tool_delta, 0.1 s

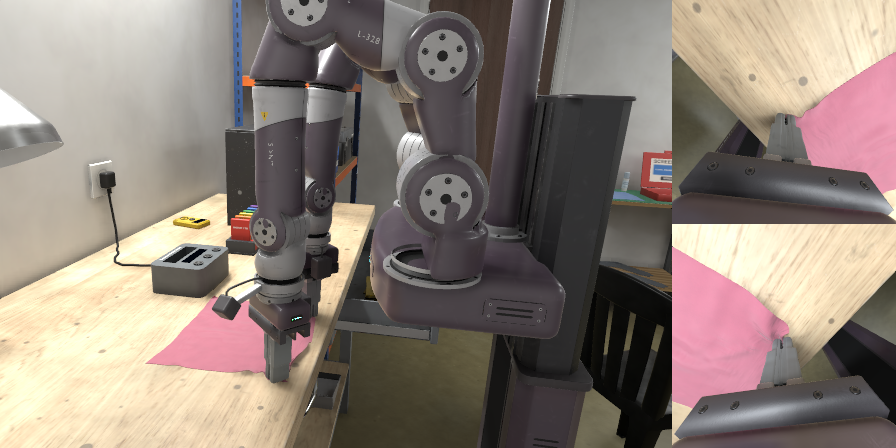R -36 395 805, -1 100 -1, 82 1 58, 2. L -71 396 600, -1 100 1, -59 -2 81, 2. Base. Camera 562, 1 27 96, 100 -4 0

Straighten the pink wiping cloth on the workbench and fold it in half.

R503509502496502500533 L506497503502502500528 B500500500
